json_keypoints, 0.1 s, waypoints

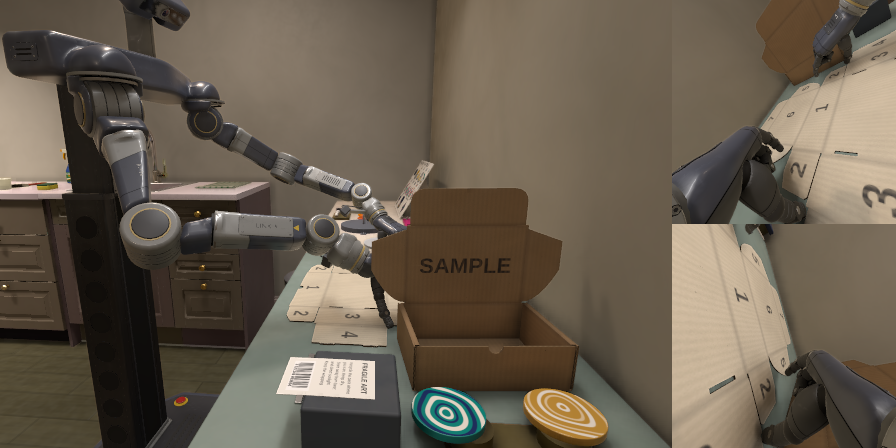R 682 -221 24, 43 -36 -83, 84 50 21, 54, tips 14 0 125, 15 95 125, 6 44 75, -10 40 66, -22 39 60. L 676 108 27, 19 -19 -96, -68 69 -27, 52, tips 15 -1 124, 16 -94 125, 6 -44 75, -10 -40 66, -21 -39 59. Base. Camera 614 -932 357, -11 97 -21, 99 11 -1
{"right": {"points": [630.2, -178.0, 123.8, 650.8, -239.5, 16.3, 712.5, -202.3, 32.1], "thumb": [14.4, 0.3, 124.9], "index": [14.6, 94.5, 125.3], "middle": [6.1, 43.6, 74.6], "ring": [-10.1, 40.3, 65.8], "little": [-21.5, 39.0, 59.8]}, "left": {"points": [652.8, 131.4, 142.6, 651.5, 133.2, 17.3, 700.4, 83.5, 37.0], "thumb": [14.9, -1.2, 124.5], "index": [15.6, -93.5, 125.3], "middle": [6.2, -43.7, 74.5], "ring": [-10.0, -40.1, 66.5], "little": [-21.1, -39.5, 59.2]}, "base": [0.0, 0.0, 0.000]}

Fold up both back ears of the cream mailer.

{"right": {"points": [608.5, -166.6, 122.4, 628.3, -227.8, 14.3, 691.2, -190.3, 30.7], "thumb": [18.5, -1.5, 124.8], "middle": [6.9, 43.5, 74.2], "ring": [-10.2, 40.3, 65.7], "little": [-21.1, 39.8, 59.5]}, "left": {"points": [631.4, 143.7, 141.7, 629.4, 145.8, 16.1, 679.8, 94.8, 36.6], "thumb": [15.9, 1.9, 124.5], "middle": [5.5, -43.7, 74.1], "ring": [-10.2, -40.1, 65.6], "little": [-21.6, -38.6, 60.0]}}
